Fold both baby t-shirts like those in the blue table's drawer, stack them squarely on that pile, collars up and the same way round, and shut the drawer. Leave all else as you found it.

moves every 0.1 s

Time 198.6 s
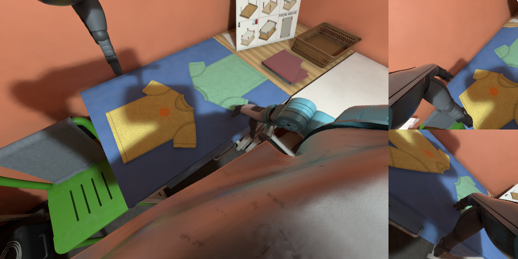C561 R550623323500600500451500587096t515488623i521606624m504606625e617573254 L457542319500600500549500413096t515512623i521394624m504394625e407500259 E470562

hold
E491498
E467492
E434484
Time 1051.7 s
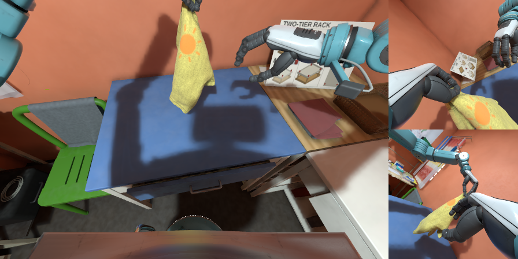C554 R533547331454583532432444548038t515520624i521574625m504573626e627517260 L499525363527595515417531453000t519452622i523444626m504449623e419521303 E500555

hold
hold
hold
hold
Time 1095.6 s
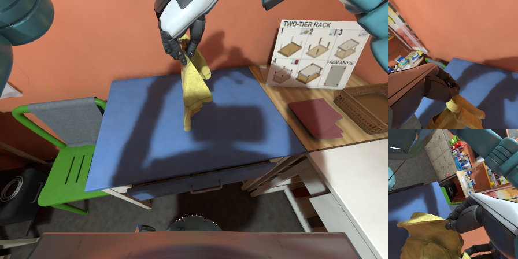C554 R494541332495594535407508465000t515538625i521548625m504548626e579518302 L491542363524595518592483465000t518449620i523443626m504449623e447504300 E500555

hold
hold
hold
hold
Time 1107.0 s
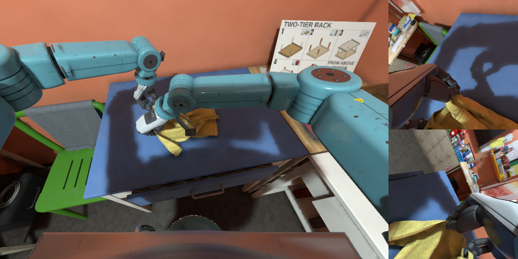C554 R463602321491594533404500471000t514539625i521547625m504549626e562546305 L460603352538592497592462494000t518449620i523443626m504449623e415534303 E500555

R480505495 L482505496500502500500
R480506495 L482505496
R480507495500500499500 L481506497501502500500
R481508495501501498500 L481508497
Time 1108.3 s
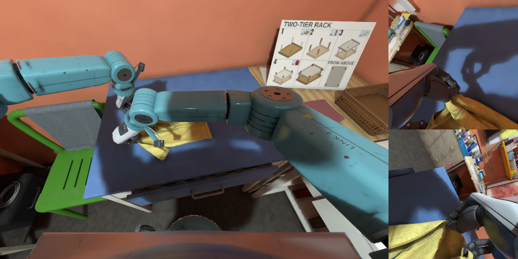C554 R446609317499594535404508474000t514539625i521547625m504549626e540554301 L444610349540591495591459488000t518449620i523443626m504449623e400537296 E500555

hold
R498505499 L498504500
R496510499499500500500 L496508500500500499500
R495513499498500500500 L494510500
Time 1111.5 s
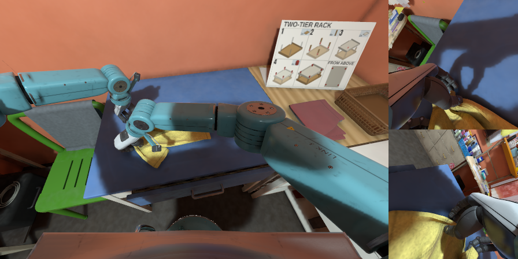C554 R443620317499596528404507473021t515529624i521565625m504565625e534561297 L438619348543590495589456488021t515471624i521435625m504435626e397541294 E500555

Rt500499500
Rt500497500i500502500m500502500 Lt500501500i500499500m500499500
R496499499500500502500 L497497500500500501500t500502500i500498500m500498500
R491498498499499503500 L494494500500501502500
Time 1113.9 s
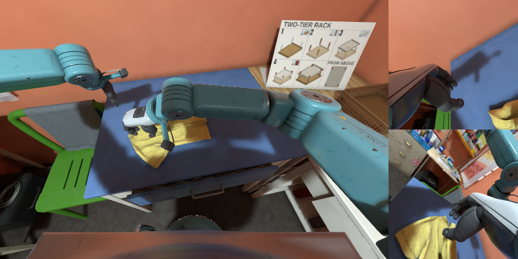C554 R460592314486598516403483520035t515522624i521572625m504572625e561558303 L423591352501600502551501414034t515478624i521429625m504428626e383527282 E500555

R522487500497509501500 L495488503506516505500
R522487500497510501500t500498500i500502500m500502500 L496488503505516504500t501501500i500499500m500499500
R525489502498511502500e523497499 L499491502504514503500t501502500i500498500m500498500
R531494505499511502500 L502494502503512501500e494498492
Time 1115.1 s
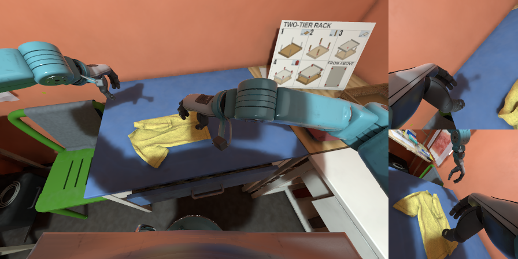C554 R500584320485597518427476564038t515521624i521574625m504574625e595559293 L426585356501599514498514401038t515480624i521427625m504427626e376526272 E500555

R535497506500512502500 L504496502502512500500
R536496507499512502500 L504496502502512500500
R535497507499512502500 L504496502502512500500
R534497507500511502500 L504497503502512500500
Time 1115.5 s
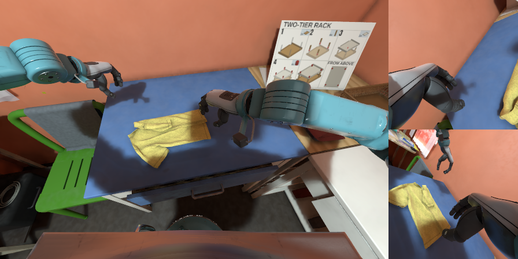C554 R513583322485597520438475574038t515521624i521574625m504574625e606558285 L428583357503599516483517403038t515480624i521427625m504427626e375526270 E500555

R524498504500508501500 L503498502501508500500
hold
hold
R499500501500500500500
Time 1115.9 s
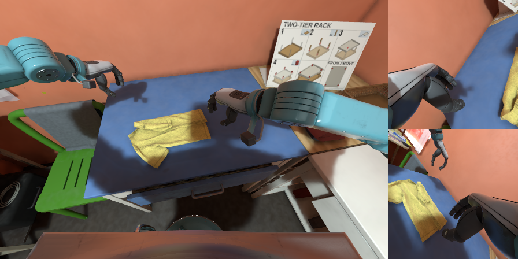C554 R519583323485597521444474578038t515521624i521574625m504574625e611558281 L428583357504598517476518405038t515480624i521427625m504427626e375526270 E500555

hold
hold
hold
R497509509498502499500t501501500i500499500m500499500e494501506 L514509497497498500500t500498500i500502500m500503500
R494518517496505498500t501502500m500500501e486504512 L527518495495496500500t500497500m500502500
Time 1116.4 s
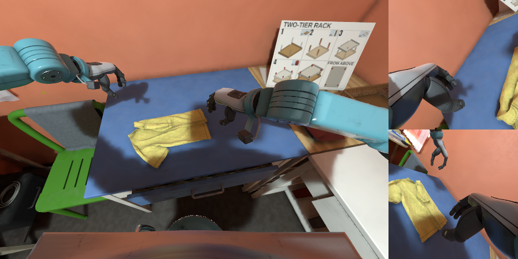C554 R518585326486597520445476580037t515521624i521573625m504574625e610558282 L432585357504599515477515404036t515479624i521428625m504428626e376526272 E500555

R492523522494506497500t501510499i500495500m500498500 L535522495494495501500t501486497i500509498m500505498e518500526
R492523522495506497500t500501500i500500501m499500500 L534522494494495501500t500497500i500503500m500502500e520500526
R492523522495506497500t500508499i500495499m500496499 L534521493494495501500t500492498i500506499m500504499e523502527
R492523522495506497500t500496501i500501500m500498500 L534522493494495501500t499504501i500498501m500500501e523505526
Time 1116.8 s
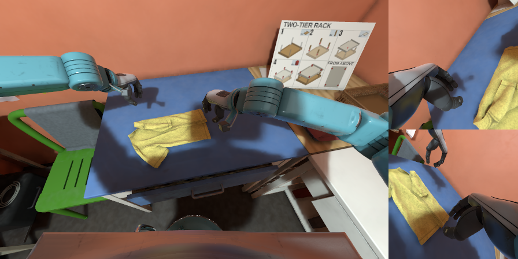C554 R515595335492599513451485586028t515527624i521569625m504571625e602561288 L446594354501600506485506401023t516471623i521434625m504432625e384527282 E500555

R492523522495506497500 L534522494494495501500e527506527
R492523522495506497500i500502501 L534523494494495501500e527507525
R492522522495506497500 L534521494494495500500e528507523
R492523521495506497500 L534522494494494500500
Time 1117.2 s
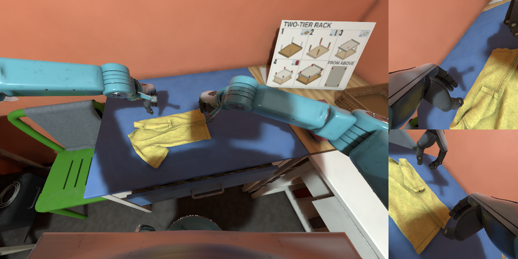C554 R512604344497600505459494591034t515523625i521571626m504571625e593563292 L460603351501600497492497400029t515475624i521431625m504431626e395530292 E500555

R492523522495506497500 L534522494494494501500
R493523520496506498500 L532522494494495501500
R496522513498504499500 L520520496
R498522505 L507518498
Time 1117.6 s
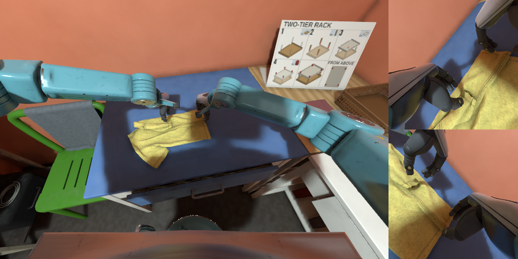C554 R510613350500600500465500594034t515523625i521571626m504571625e584566295 L470612348500600491498491400029t515475624i521431625m504431626e407535299 E500555

R500523500 L500518499500500500500
R500522500t500502500i500498500m500498500 L500517500t500499501i500501500m500502500e504507502
R500514500500500500500t500505499i500496499m500499500 L500511500t501497499i500503499m500502499
Rt500503500m500498501 L499503499499500500500t500498500i500502500m500503500
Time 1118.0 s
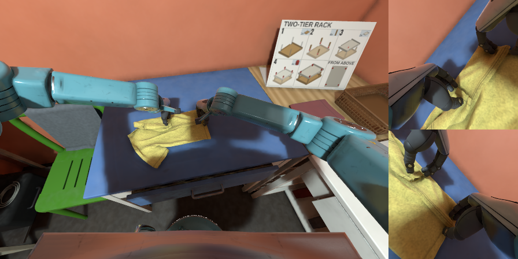C554 R510620350500600500465500594029t516525624i521569625m504570625e583570293 L470617348500600491498491400025t515473624i521433625m504433625e408538300 E500555

Rt500504499i500497499m500499500 L499500498t501495499i500503499m500502499
Rt501513497i500491498m500496499 L500500498499500500500t501488497i500507498m500504498
Rt502524492i499484496m500492497 L500500499499500500500t502477492i499514495m500507497
Rt503530488i499480493m500489496 L500500498498500500500t503473489i499517494m501509497
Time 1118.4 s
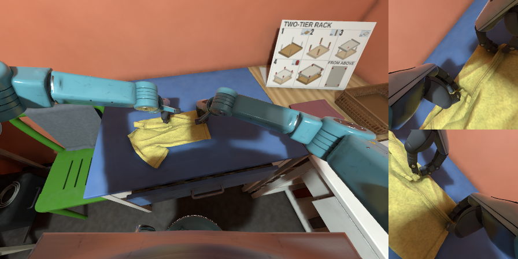C554 R510620350500600500465500594003t517542620i520557622m504563623e583570293 L470617347500599489498489401001t516457619i520443622m504439623e408538300 E500555

Rt502522490i499485494m500490497 L500500498498500500500t502479491i500514495m501508498
Rt502517492i500487495 Li500512496m500506499
Rt502515494i500487496 L500500500499500500500t502486495
Rt501511496i500489497m500499501 Lt501491497i499510498m500502501
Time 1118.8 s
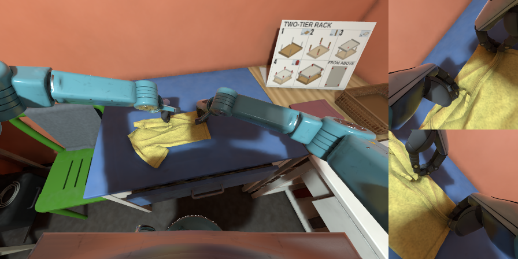C554 R510620350500600500465500594000t516545620i521557623m504556622e584570293 L470617347500599487498487401000t516455620i521442623m504445622e408537300 E500555

Rt502518492i499483494m500496500 Lt502483492i499516494m500505499
Rt503520490i499481492m500494499 Lt503480490i499518493m500507498
Rt503522489i500480492 Lt503478489i499518492
Rm501495498 Li498518492m501506497
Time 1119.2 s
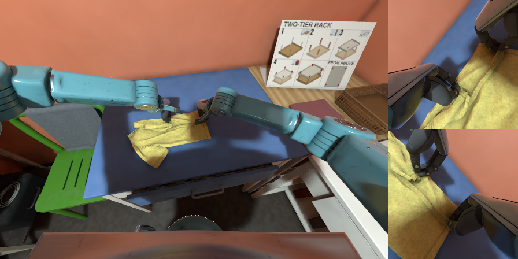C554 R510620350500600500465500594000t514544621i516557624m504554622e583570293 L470617347500599487498487401000t516454620i525446623m504446623e408537300 E500555

Rt505523489m501495498 Lt503478489i496518492m501507497
Rt505524488i504479491m501494498 Li494516493
R500497501 L500497500501500500500t504478489m500508497
R500493502i503478490m500493497 L500492500503500500500i498518491
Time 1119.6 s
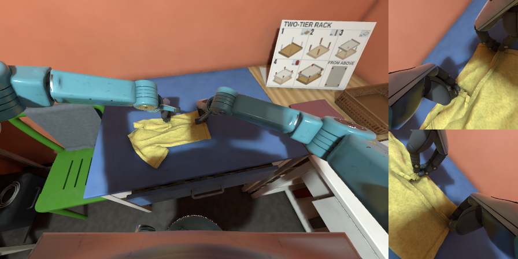C554 R510620350500600500465500594000t514544621i517556625m504554623e584570293 L470616347500599488498488401000t514453621i523446624m504446624e408537300 E500555

R500490502t505525487 L499487501505500500500t505477488i497518491m500509496
R499489502i502478490 L499486502506500500500i498519491
R499491502 L500490501505500500500m501510495
Rm501494497 Lt508476487i500519491
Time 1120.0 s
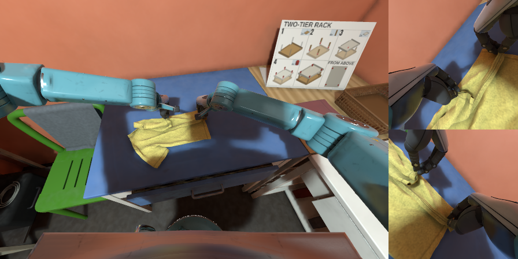C554 R509616351500600500465500594000t516546621i520556625m504553623e583568294 L470612347500600495498495400000t512453621i521448624m504446624e406535299 E500555

Ri499478490
hold
Lm501511495
Rt503525487m500493497
hold
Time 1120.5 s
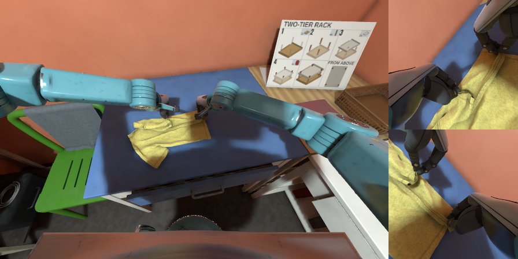C554 R509616351500600500465500594000t516545621i521555625m504552623e583568294 L470612347500600495498495400000t512452620i520448624m505448624e406535299 E500555

R501500500 L500499500i499518491
Rt503526486i498477489
hold
Rm501493496 Lm500511494
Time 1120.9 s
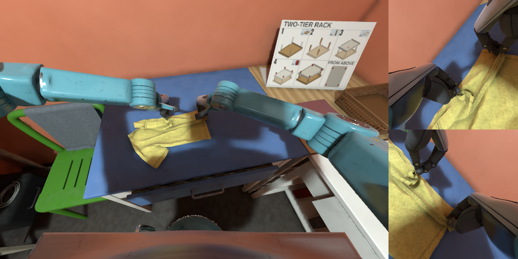C554 R509616351500600500465500594000t516546622i522554625m503552623e584568294 L470611347500600495498495400000t511450620i521450623m505446625e406535299 E500555

hold
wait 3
R499496504 L495493504499499500500
R499492508 L490485508499498500500
R498489510 L488480511499497500500e495486497
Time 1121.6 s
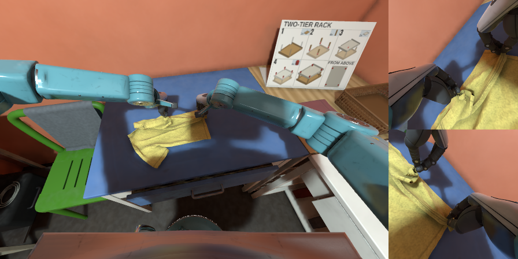C554 R509614353500600500465500594000t516546622i522554625m504552623e583567295 L468608349500600494499494400000t511450620i521450623m505446625e405534298 E500555

R498489510 L488480511498497500500e496486497
R498489510 L488480511498496500500e496487497
R498490511 L488481511499496500500
R497493513 L486486514500496500500
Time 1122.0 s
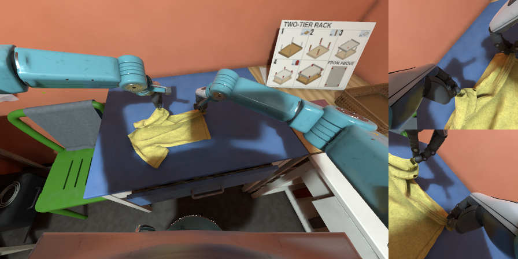C554 R508610357500600500465500594000t516546622i522554625m504552623e581564297 L463601353500600492504492400000t511450620i521450623m505446625e403529297 E500555

R496494517 L484490519501496500500
R496495518 L483493521501495500500
R495496518 L484494521502495500500
R496496518e488491506 L484494521502495501500
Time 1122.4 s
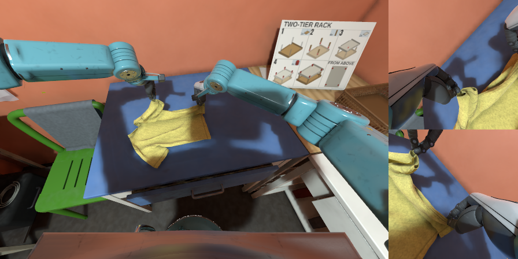C554 R507608364500600500465500594000t516546622i522554625m504552623e576562299 L457597361501600493511493401000t511450620i521450623m505446625e402528297 E500555

R496496518 L484496521502495501500
R496500518 L486502520503497501500
R496505518 L488509519504498501500
R495507518 L489512520505498501500t508479489
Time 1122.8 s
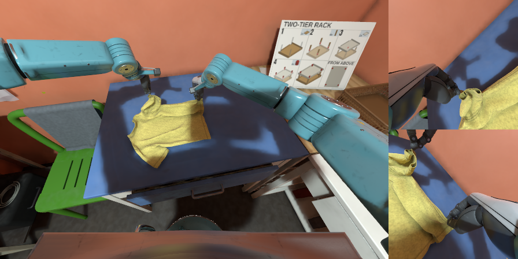C554 R505608371500600499465500593000t516546622i522554625m504552623e569560301 L451597370500600497516497401000t513449619i520457621m506445626e403530298 E500555

R496507518 L489513520505498501500i499509495e505507503
R496507518 L488513519505499501500i499509495e505507503
R496507518 L489513519506499500500e505509503
R496507515502500500500 L491515516506499500500
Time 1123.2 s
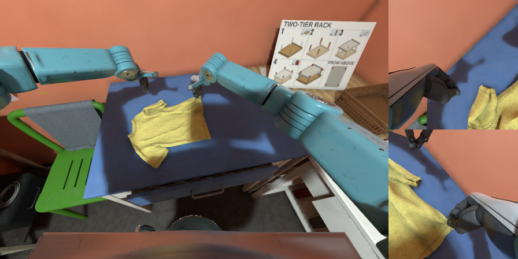C554 R503611379500600499465501593000t516546622i522554625m504552623e561559302 L446603379499600504518504402000t512448619i520457620m506444626e405533299 E500555

R497509511504500501500 L493516513506499501500
R498511510504500501500 L494516512506500502500
R498510509503501501500 L495515511506500501500t506483490i500507496m499512494
R498506506502500501500 L497510507504500500500t505490495i501503499m499509496
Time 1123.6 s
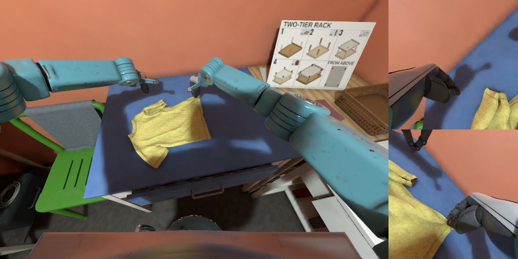C554 R502614383499600503464497593000t516546622i522554625m504552623e556560302 L444609384498599511518511402000t512448619i520457621m506444626e407538300 E500555

L499504503502500500500t504497499i503498502m499507498
Lt504505502i504493505m500504499
Lt502509502i502491504m499502499
Lt501507502i501493503m500502499
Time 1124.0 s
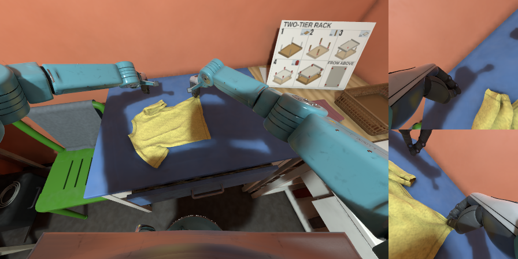C554 R502615384498600505464495593000t516546622i522554625m504552623e555560302 L443611385498599514518514403000t512451620i522454624m504444626e407540300 E500555

L502500498497498499500t501508503i502492503m500501500
L508500494492494498500t501515503i502488503m500493501
L514500491488491497500t500521502i502484502m500491499
L515501490486491496500t500519501i501485500m500484500
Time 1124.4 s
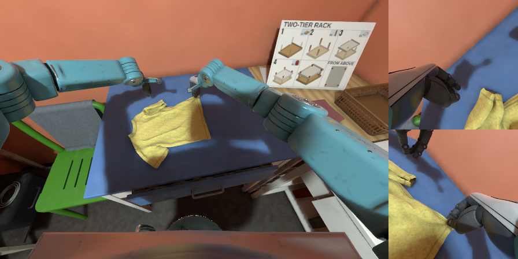C554 R502615384498600505464495593000t516546622i522554625m504552623e555560302 L446611383499600504526504403011t512466623i525440627m503440626e411539301 E500555

L515502490486491496500t501512501i500487500m500488500
L514502489486490496500i498494499
L512506491489492497500i497498499
L506514496t501501500
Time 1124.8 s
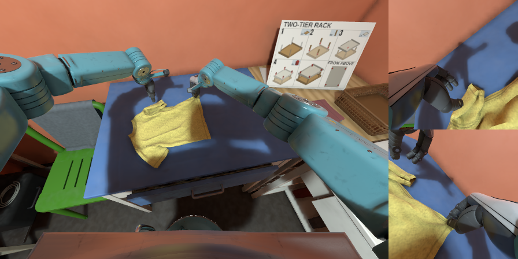C554 R502615384498600505464495593000t516546622i522554625m504552623e555560302 L452611378505599487537486408034t513477624i524429627m503428626e418540304 E500555

L502522499t501500500m501500499
L500525500e506511501
L500519500500500499500t501499500i499503499m500503499e505508501
L500509499499500499500t502494499i499506498m500504499
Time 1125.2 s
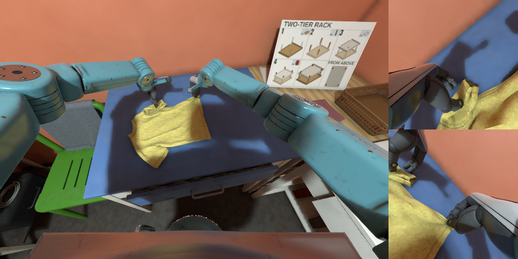C554 R502615384498600505464495593000t516546622i522554625m504552623e556560302 L452620377506599484538483409033t514478624i522430626m504429625e421544304 E500555

L501502498t501497501i499503500m500504500
L501501498498500499500t501493499i500505499m500502499
L501500499498500499500t501485497i500510498m500504499
L501501498497500499500t503474491i499518494m500509497
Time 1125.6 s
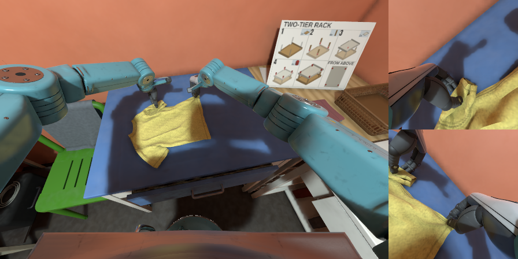C554 R502615384498600505464495593000t516546622i522554625m504552623e555560302 L453621377508598482538480410018t516469623i521437624m504433624e421545304 E500555

L500500498497500499500t503473489i499518494m500510497
L500500499497500499500t502483493m500508498
L500500499497500499500i500512496m500505499
L501500499497500499500t502488495m500503500
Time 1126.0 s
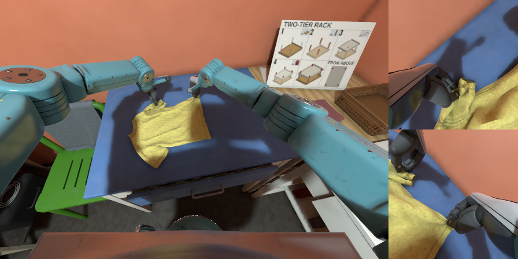C554 R502615384498600505464495593000t516546622i522554625m504552623e555560302 L453621376509597478538476410000t516457620i521443623m504443622e422545304 E500555

L501500499497500499500t501492497i500511497m500501501
Lt501496499i499508498m500500501
Lt500499501i499505499m500499502
Lt500501502i499503500m500498502
Lt501493498i499509497m500502500
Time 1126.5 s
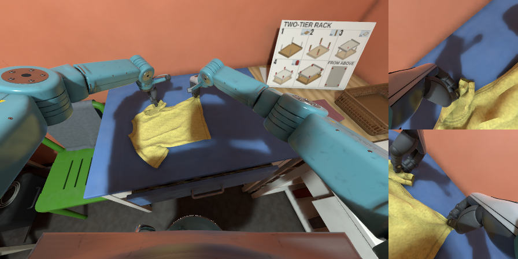C554 R502615384498600505464495593000t516546622i522554625m504552623e555560302 L453621375510596475537473411000t515459622i521444624m504443624e423545304 E500555

Lt503480491i499517493m501507497
Lt504474487i499521490m501509496
hold
Lm500507497
Lt504474487i499522490
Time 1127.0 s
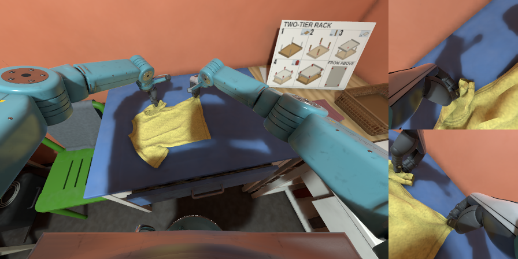C554 R502615384498600505464495593000t516546622i522554625m504552623e555560302 L453621375510596475537473411000t515458622i520444625m504447623e423545304 E500555

Lm500507497
Li499523490m500507497
L499498501504501501500t504473486
L496494502510501504500i499523489m500507497
L495490503515502506500t505472486i499523489m501508497
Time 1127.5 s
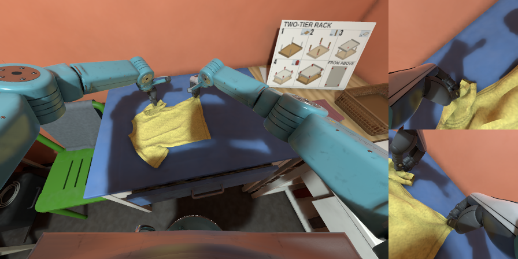C554 R502615384498600505464495593000t516546622i522554625m504552623e556560302 L452620376506599484537483409000t515457622i522445625m504448623e420544304 E500555

L495489503517502507500
L496491502514502506500m501508496
Lt504472485i498524488
hold
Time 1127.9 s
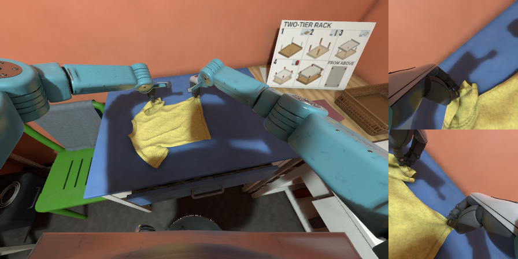C554 R502615384498600505464495593000t516546622i522554625m504552623e556560302 L451617378500600500536500407000t515457622i521445626m505448624e415541303 E500555

L500500500500500500500
hold
L500500500
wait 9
L496500503501501500500
L492499506502502501500
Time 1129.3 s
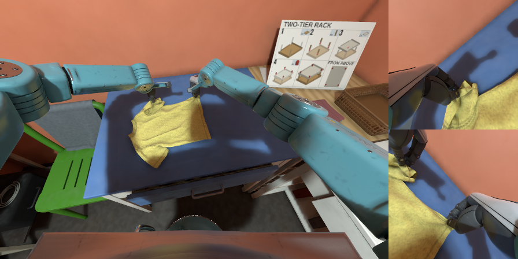C554 R502615384498600505464495593000t516546622i522554625m504552623e555560302 L451617378500600500535500407000t515457622i521445626m505448624e415541303 E500555

L490499508502502501500e499496500
L490499508502501501500e498498499
L491499508503501500500e497500499
L491499507503501501500
